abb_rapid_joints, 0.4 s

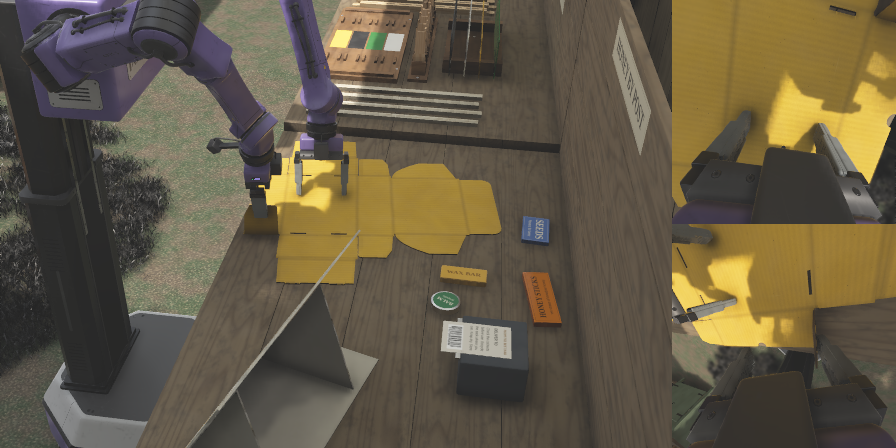R joints 121 24 28 120 -57 -23 57, 381 -95 83, -4 33 -94, 12 -94 -33, 90. L joints 111 -5 19 90 -1 -19 -62, 483 46 18, 4 -26 -96, -99 -13 0, 91. Torso joints 814. Base. Camera 750 -1527 1011, -12 82 -56, 99 15 0
T_ROB_R: MoveAbsJ [120.6,24.1,28.3,119.8,-56.8,-22.8,56.9], vmax, fine, tool0;
T_ROB_R: g_MoveTo 90.0;
T_ROB_L: MoveAbsJ [110.8,-4.6,19.1,90.2,-0.5,-19.4,-61.7], vmax, fine, tool0;
T_ROB_L: g_MoveTo 90.7;
Set_torso [813.8];
Set_base [0.0,0.0,0.0];

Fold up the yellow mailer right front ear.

T_ROB_R: MoveAbsJ [115.7,9.5,30.7,113.6,-56.6,-16.1,63.4], vmax, fine, tool0;
T_ROB_R: g_MoveTo 89.8;
T_ROB_L: MoveAbsJ [108.6,-4.6,18.7,88.4,-1.0,-19.4,-62.5], vmax, fine, tool0;
T_ROB_L: g_MoveTo 91.0;
Set_torso [812.6];
